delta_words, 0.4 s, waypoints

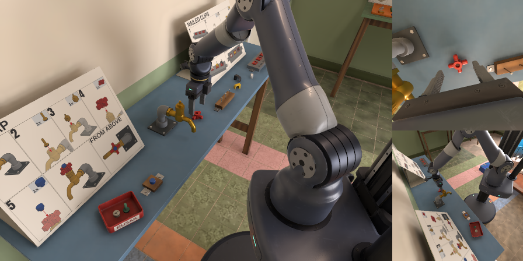R 40 630 852, -1 100 0, 50 0 87, 72. Camera 686, 4 66 75, 100 -6 0

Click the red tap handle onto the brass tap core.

R right 1 down 42 tipaway 0
